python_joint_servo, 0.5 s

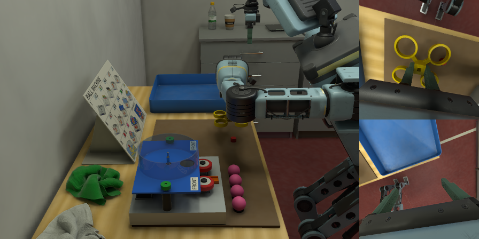R joints 39 119 7 103 122 -97 15, 380 -487 290, 0 0 -100, 0 -100 0, 110. L joints 118 8 -83 96 87 -96 94, 449 -39 89, 0 -1 -100, -11 99 -1, 26. Torso joints 347. Base. Camera 413 1374 728, 15 -89 -42, -99 -16 -3
right.servo_j([0.679, 2.072, 0.126, 1.805, 2.125, -1.699, 0.267])
right.gripper.move(0.110)
left.servo_j([2.061, 0.135, -1.456, 1.677, 1.525, -1.677, 1.646])
left.gripper.move(0.026)
torso.move(0.347)
base.move(0.000, 0.000, 0.000)

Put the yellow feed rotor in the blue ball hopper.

right.servo_j([0.676, 2.070, 0.123, 1.809, 2.122, -1.695, 0.269])
left.servo_j([2.127, 0.383, -1.386, 1.738, 1.619, -1.755, 1.480])
left.gripper.move(0.020)
torso.move(0.350)
